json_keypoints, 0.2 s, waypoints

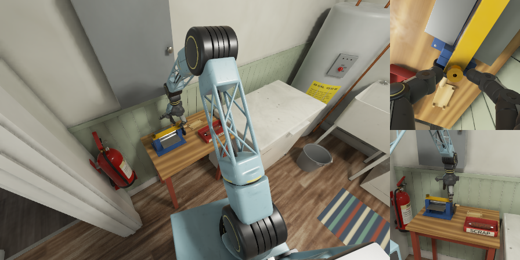R 758 104 164, 0 0 -100, 73 69 0, 36, tips 0 -31 176, 30 125 157, 0 29 178, -30 123 159. Camera 16 182 918, 64 -18 -75, -27 -96 0
{"arm": {"points": [757.7, 104.3, 283.7, 737.5, 84.4, 163.7, 778.3, 123.0, 163.6], "thumb": [0.0, -30.7, 176.0], "index": [30.3, 124.8, 157.0], "middle": [0.0, 28.7, 178.3], "ring": [-30.3, 122.6, 158.9]}}

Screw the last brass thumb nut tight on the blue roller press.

{"arm": {"points": [757.7, 103.2, 282.9, 747.4, 76.9, 163.0, 767.9, 128.7, 162.8], "thumb": [0.0, -30.6, 176.1], "index": [30.3, 124.3, 157.1], "ring": [-30.3, 125.5, 156.1]}}
